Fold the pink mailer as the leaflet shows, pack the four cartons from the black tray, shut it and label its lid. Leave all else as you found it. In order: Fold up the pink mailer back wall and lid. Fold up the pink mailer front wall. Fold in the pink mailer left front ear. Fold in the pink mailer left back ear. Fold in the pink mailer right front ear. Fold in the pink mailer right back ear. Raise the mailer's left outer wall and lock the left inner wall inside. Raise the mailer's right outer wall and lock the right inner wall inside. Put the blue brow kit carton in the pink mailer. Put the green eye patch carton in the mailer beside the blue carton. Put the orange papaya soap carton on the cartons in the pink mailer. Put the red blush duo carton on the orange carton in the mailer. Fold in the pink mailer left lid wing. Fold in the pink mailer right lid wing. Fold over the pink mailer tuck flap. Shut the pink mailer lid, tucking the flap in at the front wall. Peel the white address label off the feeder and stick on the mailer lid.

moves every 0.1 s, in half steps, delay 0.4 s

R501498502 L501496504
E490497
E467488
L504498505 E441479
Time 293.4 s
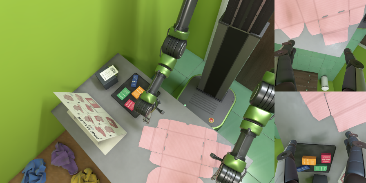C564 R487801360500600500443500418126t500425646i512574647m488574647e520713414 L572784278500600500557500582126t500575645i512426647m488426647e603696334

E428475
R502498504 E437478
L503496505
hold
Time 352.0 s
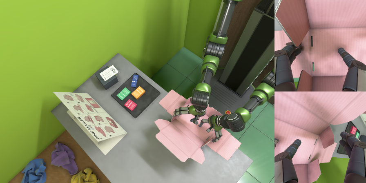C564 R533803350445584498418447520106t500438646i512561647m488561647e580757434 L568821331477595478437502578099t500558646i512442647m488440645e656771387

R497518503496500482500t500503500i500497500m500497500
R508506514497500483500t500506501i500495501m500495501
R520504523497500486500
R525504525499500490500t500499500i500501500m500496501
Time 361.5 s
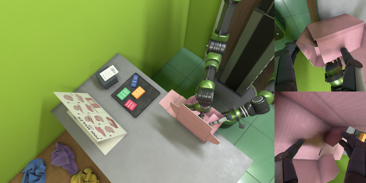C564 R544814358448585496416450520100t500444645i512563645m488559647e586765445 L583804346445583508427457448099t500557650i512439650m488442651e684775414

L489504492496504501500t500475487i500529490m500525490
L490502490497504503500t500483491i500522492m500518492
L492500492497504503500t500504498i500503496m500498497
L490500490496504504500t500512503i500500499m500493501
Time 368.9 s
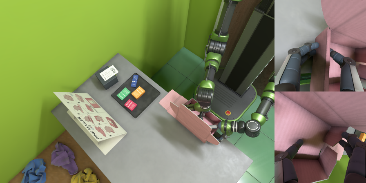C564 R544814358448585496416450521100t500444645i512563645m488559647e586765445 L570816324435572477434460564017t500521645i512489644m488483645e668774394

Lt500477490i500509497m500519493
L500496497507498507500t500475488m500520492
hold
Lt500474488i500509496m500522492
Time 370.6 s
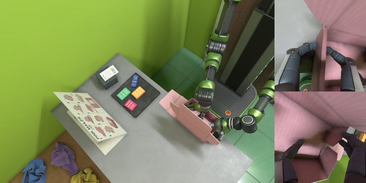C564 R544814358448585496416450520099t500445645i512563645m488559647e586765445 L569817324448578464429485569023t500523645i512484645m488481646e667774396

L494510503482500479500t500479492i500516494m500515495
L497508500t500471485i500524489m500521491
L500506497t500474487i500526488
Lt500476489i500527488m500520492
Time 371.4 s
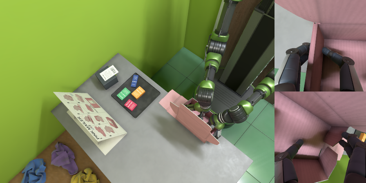C564 R544814358448585496416450520099t500446645i512564645m488559647e586765445 L569819324467578446429517568003t500508639i512487644m488488643e665774397

Li500523489
hold
hold
hold
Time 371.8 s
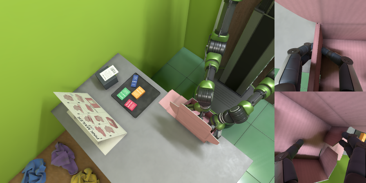C564 R544814358448585496416450520099t500445645i512564645m488559647e586765445 L569819324467578446429517568003t500509641i512488644m488490644e665774397

hold
L497506503493502504500t500491497i500516493m500511495
L499508504487504510500t500495499i500513495m500508497
L499510507480506514500t500498500i500511495m500506497
L499512507477508517500t500500501i500511495m500504498
L497512506476508516500t500501501i500512494m500503498
L497512508477506514500t500502501i500511495m500502499
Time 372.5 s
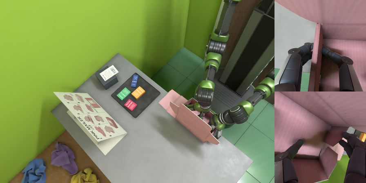C564 R544814358448585496416450521099t500445645i512564645m488559647e586765445 L569819324466576445429518568004t500510641i512488645m488490644e667774398

L496510507483504511500m500501500
Li500510496m500500501
L497508506496504504500t500498499i500506498
Li500506498
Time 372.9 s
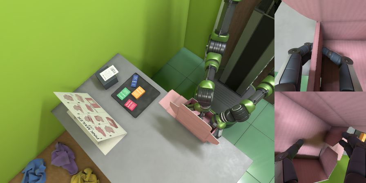C564 R544814358448585496416449520099t500446645i512564645m488559647e586765445 L569819324458566438430520568006t500512643i512488645m488490643e671775402

Li500506498
Lt500497499i500509497m500504499
hold
Lt500498500
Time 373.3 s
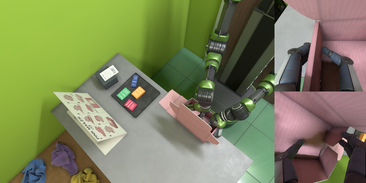C564 R544814358448585496416450520099t500445645i512564645m488559647e586765445 L569820324456561434429521568008t500512643i512486646m488488645e672775403

R490516510t500494500i500494501m500499500 L497506503506502503500
R489496511t500493500i500497501m500501500 L497504503513502504500
R490462513t500491500i500500501m500504500 L499502501521502504500
R494420514t500492500i500502501m500505500 L500500500527502504500
R496386518500500506500t500497500i500501501m500502500 L501496499530502504500i500503499m500502499
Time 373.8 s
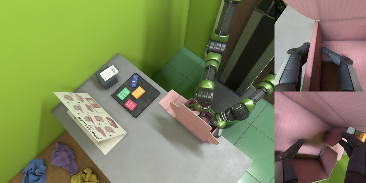C564 R544814358448585496416450520099t500445645i512564645m488559647e586765445 L569820324456561435430521568007t500511643i512485646m488488645e672775403

R496380530494500503500 L504496499531500506500t500499500i500498501m500499500
R490406544489502503500t500503501i500497501m500498501 L504492501528502500500t500501500i500496501m500498500
R482446555482504501500t500513502i500490502m500491502 L504484504521508493500t500502500i500495501m500497500
R476478564479504501500t500505500i500496500m500496500 L504476510514514486500t500501500i500497500m500500499
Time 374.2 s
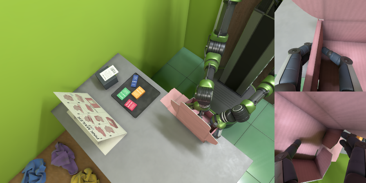C564 R542807360447585498417448520109t500436645i512563646m488562647e586765445 L568820324455567441429513569006t500511643i512488645m488489645e671775401

R473500569476504501500i500497499 L506470514510520479500t500501500i500497500m500499500
R472506571476504501500t500500499i500499499m500499499 L507468516506522475500t500508501i500492500m500492501
R472510571475504503500i500497499m500498499 L510466516504524473500t500510501m500491501
R473510569475504503500t500504500i500496500m500497500 L510466516504524473500t500510501i500492500m500491501
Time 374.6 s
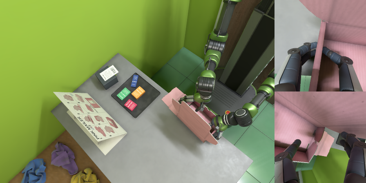C564 R540793366446584492418449524099t500443647i512558648m488558648e586768452 L569819324454575453431503572011t500513643i512485646m488486645e668775398

R473512569475504503500t500504500i500496500m500496500 L508466514504524473500t500509501i500494500m500493500
R473510569475504500500t500504500i500495500m500496500 L506470514503520475500t500509501i500493500m500492500
R473510569475504500500t500504500i500495500m500496500 L503476514500518477500t500507501
R475510571475504500500t500504500i500495500m500496500 L500482514499514479500t500507501i500494500m500493501
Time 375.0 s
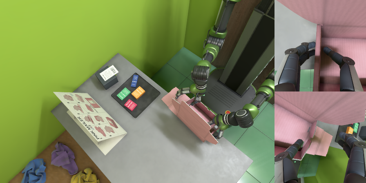C564 R536794377445582482419452533095t500444646i512555647m488555647e589773466 L570814327459583461441509580025t500520644i512478646m488479646e664774394

R475510571475504503500t500504500i500496500m500496500 L499488513496512482500t500505500
R475512571475504503500t500504500i500495500m500496500 L497490511494508483500t500506500i500494500m500494500
R473512569475504503500t500504500i500495500m500496500 L497492511493506484500
R473516572475504503500t500504500i500495500m500496500 L496494510493506484500t500506500i500494500m500494500
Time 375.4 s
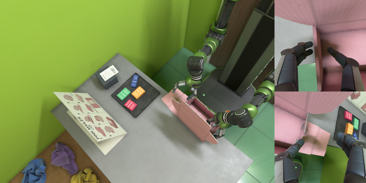C564 R531796388444578472419458541085t500448646i512550647m488551647e595775479 L571810329467588466452515586042t500530645i512471647m488471646e660772391

R473524575475504503500t500504500i500495500m500496500 L496496510492506486500
R473544578479504501500t500505500i500496500m500495500 L494498508493504487500t500506500i500494500m500494500
R476572578483504500500m500495500 L493498510492504489500
R480594568487502504500i500498500m500498500 L493498507492504489500t500506500i500494500m500494500
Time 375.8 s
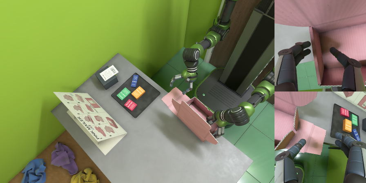C564 R527797399443573462421463548076t500453646i512545647m488547647e603776489 L571808331474590465458522588053t500536645i512465646m488465646e657771390

R486604551492500508500t500511498i500491499m500492499 L494500508490504487500
R493602533493496516500t500504500i500497500m500497500 L494500508490502487500t500506500i500494500m500494500
R499596516492494520500t500499500i500501500m500499500 L494500508489502489500
R501578504492494520500 L492500508490502490500t500506500i500494500m500494500
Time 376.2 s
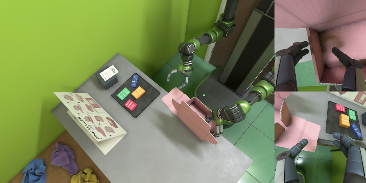C564 R522805410442568455422469554067t500458646i512541647m488542647e612775494 L570808332479590462462529588065t500542645i512460647m488460647e655771390

R499550499493496516500 L492500508490502490500t500504500
R494526494494498511500t500497500 L492500508492502489500t500505500i500494500m500494500
R492510492497500508500t500497500 L493500507490502487500i500496500
R490504490496500507500 L493502507490502487500t500505500i500494500m500494500
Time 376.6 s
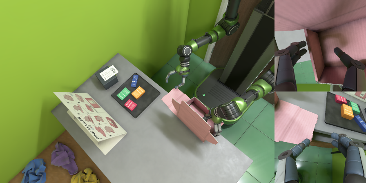C564 R520821415438560450423466554059t500462645i512538647m488539647e617774495 L569808333485589457466536587076t500548645i512454647m488454647e653770390

R489500489496500507500 L492502508490502487500t500504500i500496500m500496500
R487498490496500507500 L493502507492502489500t500506500i500494500m500494500
R489498489496498507500 L492500508492504489500m500496500
R489498489496498507500t500500501 L492500508492504489500t500506500i500495500m500494500
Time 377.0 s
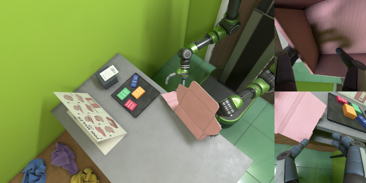C564 R520826414435555447425463554064t500458645i512540646m488540647e617774495 L568808334489587452469543585087t500553645i512448647m488448647e650770391

R487500487496500507500t500500501 L492502508490504487500i500497501m500496500
R487502487496500507500 L490504510490504487500t500505500i500496501m500495500
R486502486496500507500 L490506510490502487500
R483502486494500508500 L492514511492504489500t500504500
